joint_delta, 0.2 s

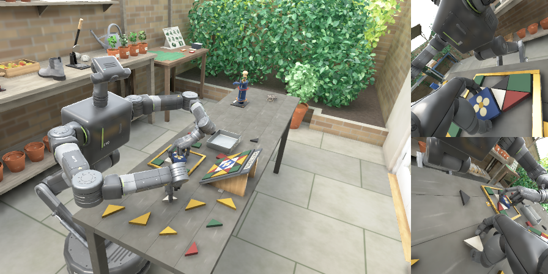R joints 96 30 -88 82 124 -83 -80, 478 -77 19, 0 0 -100, -63 77 0, 33, tips 15 22 124, 23 70 125, 6 70 125, -10 40 66, -21 39 59. L joints 97 57 -90 105 135 -86 -90, 364 191 35, -12 -12 -98, 70 70 -17, 64, tips 15 -7 124, 24 -86 125, 6 -86 125, -10 -42 56, -22 -42 51. Torso joints 182. Base. Camera 960 -853 823, -35 80 -48, 90 43 7

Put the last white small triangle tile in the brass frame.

R495500499501496504497493t500502500i500495500m500495500r500500499l500500499 L494501499501495504496486t501485499i500508500m500508499r499500500l501501500 B500500500
